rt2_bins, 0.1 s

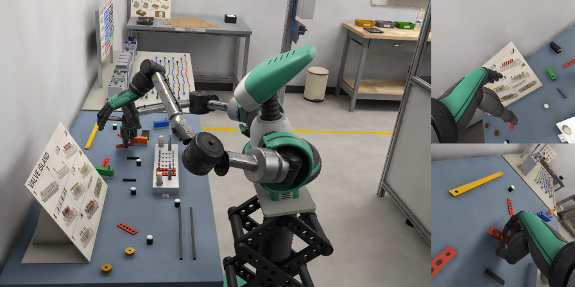R 597 -344 26, 0 1 -100, 17 -99 -1, 7, tips 18 31 107, 18 61 109, 6 43 66, -9 40 58, -21 40 53. L 569 54 302, 0 0 -100, -100 0 0, 96, tips 15 12 123, 21 -106 124, 4 -106 125, -13 -107 122, -28 -104 102. Base. Camera 417 1394 897, -11 -89 -44, -99 9 7

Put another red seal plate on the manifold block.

0 128 128 128 128 128 128 255 128 128 128 128 128 128 128 128 128 128 129 127 128 129 127 128 128 128 128 128 128 0 128 128 128 128 128 128 128 128 128 128 128 128 128 128 128 128 128 128
